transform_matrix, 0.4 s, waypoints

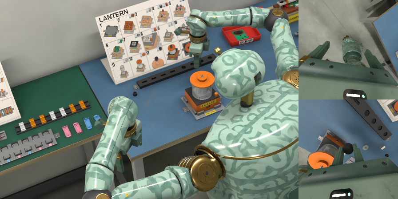R 557 -254 134, 1 1 -100, 53 -85 0, 29. L 350 299 217, 0 0 -100, 32 -95 0, 110. Base. Camera -481 890 1471, 54 -46 -71, -69 -72 -7
right matrix: 0.846 0.534 0.010 0.557 0.534 -0.846 0.006 -0.254 0.011 0.001 -1.000 0.134; gripper: 0.029
left matrix: 0.946 0.324 0.000 0.350 0.324 -0.946 -0.002 0.299 -0.001 0.002 -1.000 0.217; gripper: 0.110
base: 0.000 0.000 0.000

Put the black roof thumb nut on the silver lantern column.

right matrix: 0.285 0.959 0.002 0.532 0.959 -0.285 0.008 -0.235 0.008 0.000 -1.000 0.163; gripper: 0.026
left matrix: 0.946 0.324 0.001 0.350 0.324 -0.946 -0.003 0.299 0.000 0.003 -1.000 0.217
